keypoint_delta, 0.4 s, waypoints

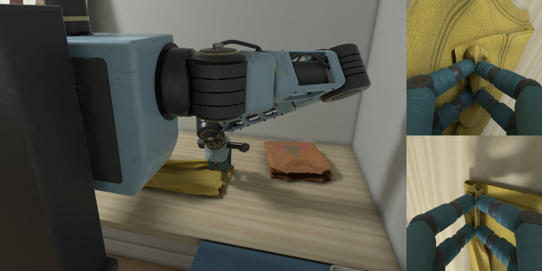R 50 422 813, 18 79 58, -23 61 -76, 0, tips 19 -6 132, 19 9 131, -19 8 131, -19 -6 132. L -243 432 840, -18 82 55, -22 -57 79, 0, tips 17 8 131, 19 -8 131, -19 -7 131, -19 8 131. Base. Camera 465, -1 38 93, 100 2 0

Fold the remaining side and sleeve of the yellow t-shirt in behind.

R500500500t500531478i500458466m500460465r500543462 L509483512489502493486501492t501469479i500541466m500539466r500460466
